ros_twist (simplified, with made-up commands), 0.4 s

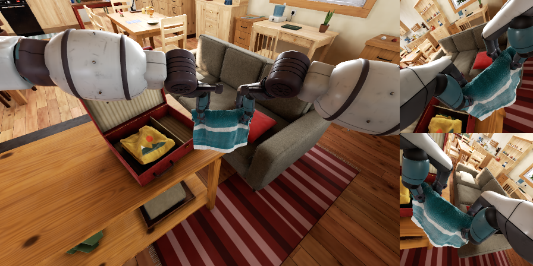R 693 -159 1040, 0 6 -100, 99 15 1, 10, tips 20 41 152, 30 71 154, 6 72 154. L 704 -12 1041, 0 -5 -100, -97 23 -2, 14, tips 23 -36 155, 29 -71 156, 6 -70 155. Base. Head 0 45. Camera 194 -1 1450, 71 0 -71, 0 -100 0

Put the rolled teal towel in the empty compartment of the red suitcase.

right_twist: {linear: {x: 0.092, y: 0.031, z: 0.000}, angular: {x: -0.01, y: -0.07, z: -0.26}}
right_gripper: {position: 0.000}
right_thumb: {thumb_x: 0.000, thumb_y: 0.000, thumb_z: 0.000}
right_index: {index_x: 0.000, index_y: 0.000, index_z: 0.000}
right_middle: {middle_x: 0.000, middle_y: 0.000, middle_z: 0.000}
left_twist: {linear: {x: 0.129, y: 0.028, z: -0.001}, angular: {x: -0.01, y: -0.07, z: -0.26}}
left_gripper: {position: 0.000}
left_thumb: {thumb_x: 0.000, thumb_y: 0.000, thumb_z: 0.000}
left_index: {index_x: 0.000, index_y: 0.000, index_z: 0.000}
left_middle: {middle_x: 0.000, middle_y: 0.000, middle_z: 0.000}
cmd_vel: {linear: {x: 0.000, y: 0.000}, angular: {z: 0.000}}
head: {pan: 0.00, tilt: 0.00}
